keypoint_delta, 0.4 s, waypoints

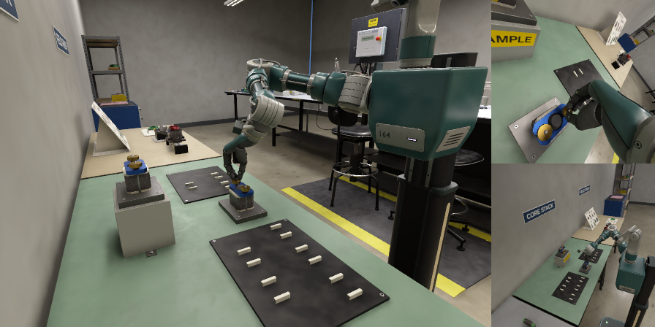R -36 289 787, 1 100 1, -80 1 61, 7, tips 15 36 124, 23 56 125, 6 60 127, -10 40 66, -21 39 60. Base. Camera 390, -1 31 95, 100 3 0

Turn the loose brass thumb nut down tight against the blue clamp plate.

R500501503502499519501499478t500500500i500501500m500498498r500500499l500500500 B500500500
